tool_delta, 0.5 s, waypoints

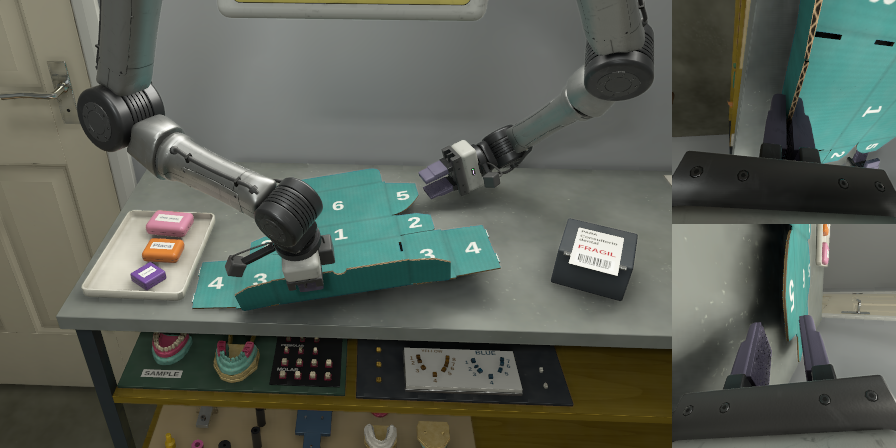R 191 644 1087, -90 34 -27, -32 -94 -10, 30. L -43 631 760, 14 95 28, -9 -27 96, 3. Base. Camera 704, 0 57 83, 100 0 0

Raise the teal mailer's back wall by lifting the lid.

R495505543499504511480 L500500500500500500498 B500500500
